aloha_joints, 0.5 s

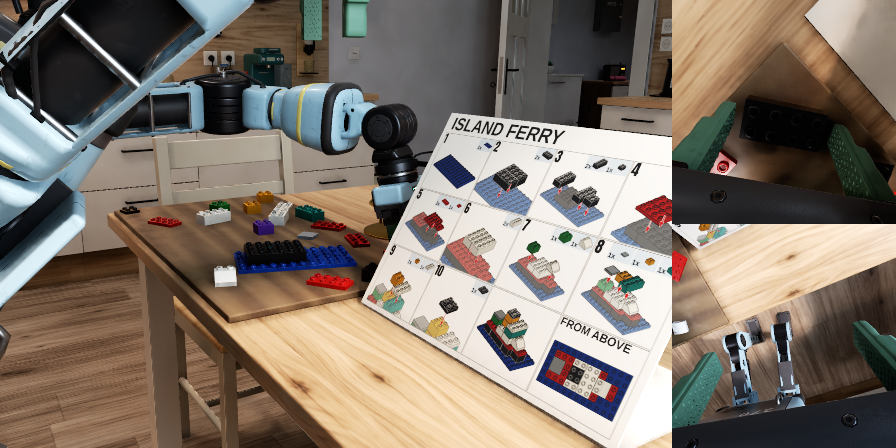R joints 167 39 -85 97 128 -115 67, 419 -199 371, 0 0 -100, 0 -100 0, 110. L joints 129 18 -98 69 95 -73 2, 660 78 33, 14 -16 -98, -74 -67 1, 79. Torso joints 262. Base. Camera 190 -823 341, 34 91 -25, 94 -35 0
[2.251, 0.321, -1.704, 1.209, 1.657, -1.268, 0.042, 0.71, 2.920, 0.687, -1.486, 1.686, 2.241, -2.004, 1.177, 1.00, 0.262, 0.000, 0.000, 0.000]

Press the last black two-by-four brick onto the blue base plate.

[2.250, 0.321, -1.704, 1.208, 1.655, -1.266, 0.042, 0.47, 2.920, 0.687, -1.486, 1.686, 2.241, -2.004, 1.178, 1.00, 0.262, 0.000, 0.000, 0.000]
